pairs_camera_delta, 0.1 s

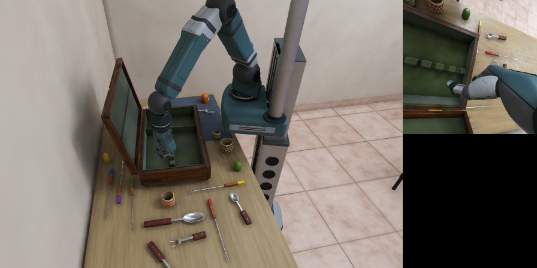R -171 72 990, -60 48 64, 69 71 12, 0, tips 65 36 114, 20 43 118, 5 40 64. Base. Camera 842, 0 -78 -63

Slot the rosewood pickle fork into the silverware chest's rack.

position x=+1 y=+0 z=+0 rotation rx=+0.0 ry=-0.1 rz=+0.1 thumb thumb_x=+0 thumb_y=+0 thumb_z=+0 middle middle_x=+0 middle_y=+0 middle_z=+0 | base forward=+12 left=+0 turn_left=+2.5
